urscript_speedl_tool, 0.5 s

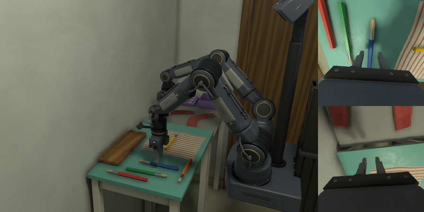R 55 668 1646, 0 100 0, 93 0 -38, 26. L 7 699 1176, 1 100 0, 36 0 93, 42. Base. Camera 744, 1 36 93, 100 -1 0

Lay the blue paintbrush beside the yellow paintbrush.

speedl(in_tool([0.000, 0.000, 0.000, 0.00, 0.00, 0.00]), a=5) # right
rq_move(195) # right
speedl(in_tool([0.000, 0.001, 0.058, 0.02, 0.02, -0.03]), a=5) # left
rq_move(181) # left
set_base([0.000, 0.000, 0.000])
